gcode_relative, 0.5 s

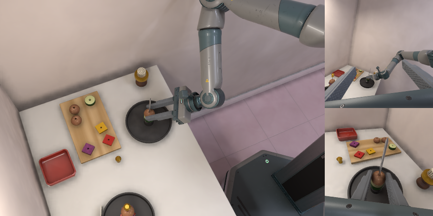R 535 -500 92, 66 -45 -60, -56 -83 0, 38. L 429 95 524, 12 -99 -7, -91 -14 38, 128. Camera 859 -3 1285, -28 -37 -89, -86 50 6

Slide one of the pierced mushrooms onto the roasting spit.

T1 G91 G1 X0.3 Y-0.3 Z-3.5 A0.0 B0.0 C0.0 S47.6
